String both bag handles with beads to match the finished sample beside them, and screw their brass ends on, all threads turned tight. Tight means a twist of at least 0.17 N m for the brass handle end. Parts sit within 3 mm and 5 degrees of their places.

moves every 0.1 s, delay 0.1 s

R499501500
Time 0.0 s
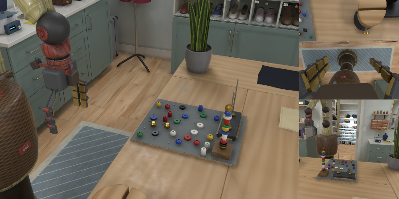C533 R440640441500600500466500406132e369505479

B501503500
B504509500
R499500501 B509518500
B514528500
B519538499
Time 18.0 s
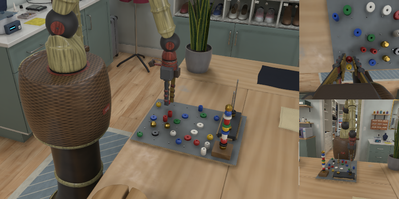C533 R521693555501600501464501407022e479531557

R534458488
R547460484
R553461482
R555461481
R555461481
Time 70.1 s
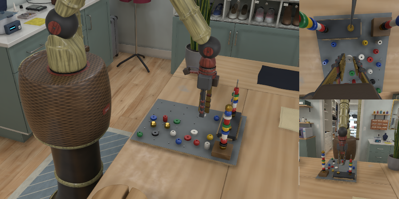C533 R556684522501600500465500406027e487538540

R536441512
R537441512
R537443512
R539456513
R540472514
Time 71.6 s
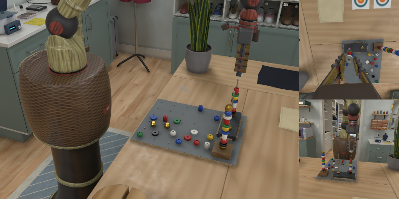C533 R589646532500600500465500406027e493537547

R498500499
R498500499
hold
R498500499
hold
R498503499
R499509499
R499514499
R499516499
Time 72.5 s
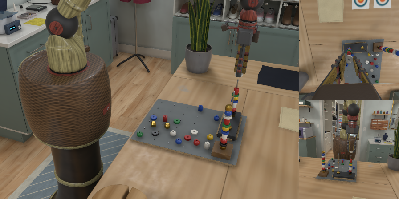C533 R588647532500600500465500406027e493537547

R498517500
R498521500
R498523499
R499520499
R499513499500500500510
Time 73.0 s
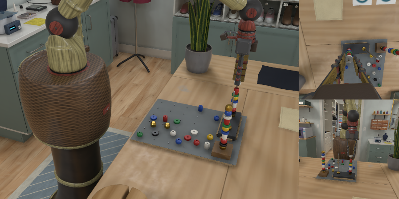C533 R589657532500600500465500406027e496542546

R498507499
R498503499
hold
hold
hold
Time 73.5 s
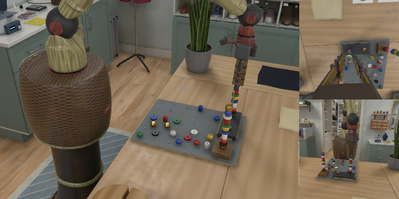C533 R589661532500600500465500406035e497543546

R499500500
hold
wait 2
R493500501
R485499504
R473498508
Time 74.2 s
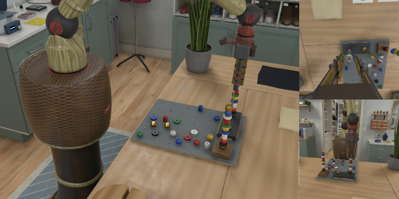C533 R587661532500600500465500406037e496543546

R463497510
R457502504500498500500
R456508494500495500500
R457518478500491500500
R460524465500489500500
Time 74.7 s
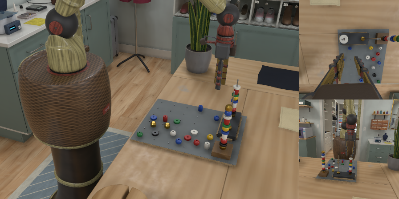C533 R568662534501600500469500405037e486532548

R459529459501487501500
R459529458500487501500
R458528458500487500500
R458528458500487500500
R458529458500487500500
